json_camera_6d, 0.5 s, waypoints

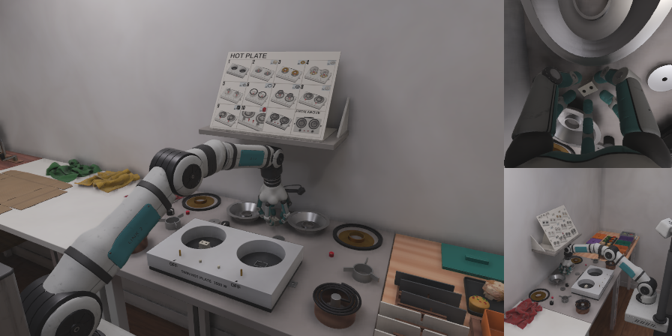R 85 180 1234, 9 87 49, -90 29 -34, 43, tips 0 -29 147, 28 -9 147, 17 24 147, -17 24 147, -28 -9 147. Base. Camera 609, -1 -94 -33
{"arm": {"position": [0.085, 0.180, 1.234], "rotation": [0.436, 0.408, -0.802, -0.895, 0.290, -0.339], "gripper": 0.043, "thumb": [0.000, -0.029, 0.147], "index": [0.028, -0.009, 0.147], "middle": [0.017, 0.024, 0.147], "ring": [-0.017, 0.024, 0.147], "little": [-0.028, -0.009, 0.147]}, "base": [0.000, 0.000, 0.000]}

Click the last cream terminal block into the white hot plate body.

{"arm": {"position": [0.084, 0.186, 1.236], "rotation": [0.436, 0.379, -0.816, -0.897, 0.260, -0.358], "gripper": 0.043, "thumb": [0.000, -0.030, 0.147], "index": [0.029, -0.009, 0.147], "middle": [0.017, 0.024, 0.147], "ring": [-0.018, 0.025, 0.147], "little": [-0.029, -0.009, 0.147]}, "base": [0.000, 0.000, 0.000]}
